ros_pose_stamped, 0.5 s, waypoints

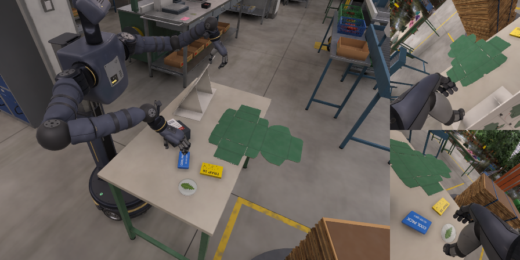R 520 -238 997, 0 0 -100, 99 17 0, 65, tips 15 6 124, 21 87 125, 4 87 126, -13 88 122, -28 89 109. L 570 355 1129, -24 3 -97, -96 14 24, 44, tips 15 -17 124, 21 -76 125, 4 -76 125, -12 -77 122, -28 -79 109. Base. Camera 744 -874 1721, -16 72 -68, 97 26 4
right_pose: {position: {x: 0.5197, y: -0.2382, z: 0.9966}, orientation: {x: 0.643, y: 0.766, z: 0.001, w: 0.000}}
right_gripper: {position: 0.0653}
right_thumb: {thumb_x: 0.0150, thumb_y: 0.0064, thumb_z: 0.1245}
right_index: {index_x: 0.0210, index_y: 0.0867, index_z: 0.1254}
right_middle: {middle_x: 0.0037, middle_y: 0.0867, middle_z: 0.1255}
right_ring: {ring_x: -0.0127, ring_y: 0.0877, ring_z: 0.1220}
right_little: {little_x: -0.0279, little_y: 0.0893, little_z: 0.1092}
left_pose: {position: {x: 0.5701, y: 0.3552, z: 1.1289}, orientation: {x: 0.649, y: -0.751, z: -0.091, w: 0.080}}
left_gripper: {position: 0.0442}
left_thumb: {thumb_x: 0.0152, thumb_y: -0.0171, thumb_z: 0.1242}
left_index: {index_x: 0.0210, index_y: -0.0763, index_z: 0.1255}
left_middle: {middle_x: 0.0041, middle_y: -0.0762, middle_z: 0.1251}
left_ring: {ring_x: -0.0124, ring_y: -0.0769, ring_z: 0.1217}
left_little: {little_x: -0.0276, little_y: -0.0789, little_z: 0.1091}
base: {forward: 0.0000, left: 0.0000, turn_left: 0.000}

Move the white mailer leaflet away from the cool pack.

right_pose: {position: {x: 0.5183, y: -0.2406, z: 0.9966}, orientation: {x: 0.643, y: 0.766, z: 0.001, w: 0.000}}
right_gripper: {position: 0.0659}
right_thumb: {thumb_x: 0.0151, thumb_y: 0.0062, thumb_z: 0.1245}
right_index: {index_x: 0.0210, index_y: 0.0868, index_z: 0.1254}
right_middle: {middle_x: 0.0038, middle_y: 0.0868, middle_z: 0.1255}
right_ring: {ring_x: -0.0127, ring_y: 0.0878, ring_z: 0.1220}
left_pose: {position: {x: 0.5706, y: 0.3533, z: 1.1289}, orientation: {x: 0.649, y: -0.751, z: -0.092, w: 0.079}}
left_thumb: {thumb_x: 0.0152, thumb_y: -0.0169, thumb_z: 0.1244}
left_index: {index_x: 0.0209, index_y: -0.0765, index_z: 0.1255}
left_middle: {middle_x: 0.0041, middle_y: -0.0758, middle_z: 0.1251}
left_ring: {ring_x: -0.0124, ring_y: -0.0771, ring_z: 0.1216}
left_little: {little_x: -0.0273, little_y: -0.0796, little_z: 0.1091}
base: {forward: 0.0000, left: 0.0000, turn_left: 0.090}
